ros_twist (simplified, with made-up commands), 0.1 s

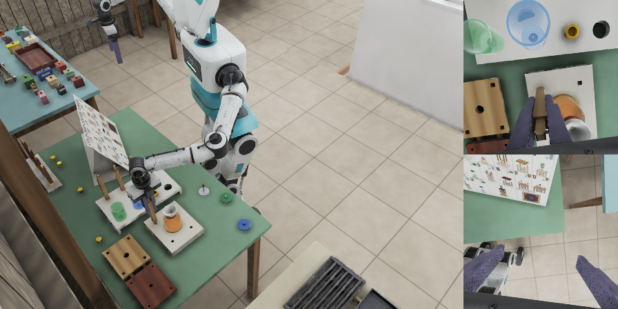R 410 -367 1145, 0 0 -100, 0 -100 0, 128. L 546 404 859, 0 0 -100, -96 -27 0, 17. Base. Camera 642 1389 2112, -31 -63 -72, -89 46 -3

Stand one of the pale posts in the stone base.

right_twist: {linear: {x: 0.000, y: 0.000, z: 0.000}, angular: {x: 0.00, y: 0.00, z: 0.00}}
right_gripper: {position: 0.128}
left_twist: {linear: {x: 0.002, y: 0.000, z: -0.052}, angular: {x: 0.00, y: 0.00, z: 0.00}}
left_gripper: {position: 0.000}
cmd_vel: {linear: {x: 0.000, y: 0.000}, angular: {z: 0.00}}
